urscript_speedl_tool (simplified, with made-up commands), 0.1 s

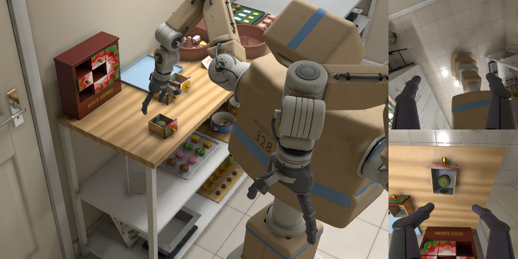R -114 1030 1431, -22 96 15, -56 0 -83, 75, tips 0 -46 146, 0 46 147. L 192 700 623, 0 100 0, -68 0 74, 126, tips 0 75 146, 0 -74 147. Base. Camera 1158, 2 62 78, 100 -4 0

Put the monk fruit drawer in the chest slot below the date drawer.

right: speedl(in_tool([0.135, -0.066, 0.064, 0.01, 0.03, 0.09]), a=5)
right: rq_move(102)
right: set_thumb([0.000, 0.000, 0.000])
right: set_index([0.000, 0.000, 0.000])
left: speedl(in_tool([0.000, 0.000, 0.000, 0.00, 0.00, 0.00]), a=5)
left: rq_move(0)
left: set_thumb([0.000, 0.000, 0.000])
left: set_index([0.000, 0.000, 0.000])
set_base([0.000, 0.000, 0.00])
